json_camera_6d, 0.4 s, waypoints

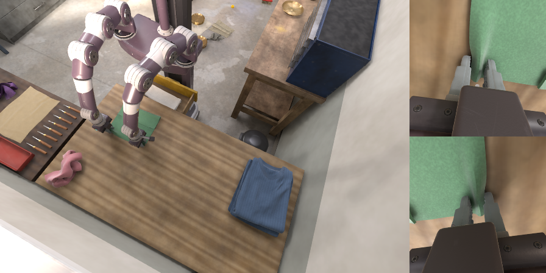R -576 -44 1123, -4 32 95, -40 86 -31, 21. L -373 38 1108, -6 32 95, 36 -88 32, 23. Base. Camera 1884, 7 -36 -93
{"right": {"position": [-0.576, -0.044, 1.123], "rotation": [0.918, 0.388, -0.088, -0.395, 0.864, -0.311], "gripper": 0.021}, "left": {"position": [-0.373, 0.038, 1.108], "rotation": [-0.930, -0.361, 0.067, 0.363, -0.876, 0.317], "gripper": 0.023}, "base": [0.000, 0.000, 0.000]}

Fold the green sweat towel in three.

{"right": {"position": [-0.574, -0.047, 1.129], "rotation": [0.917, 0.390, -0.083, -0.395, 0.867, -0.304], "gripper": 0.012}, "left": {"position": [-0.373, 0.036, 1.113], "rotation": [-0.931, -0.359, 0.070, 0.362, -0.875, 0.322], "gripper": 0.012}, "base": [0.000, 0.000, 0.000]}
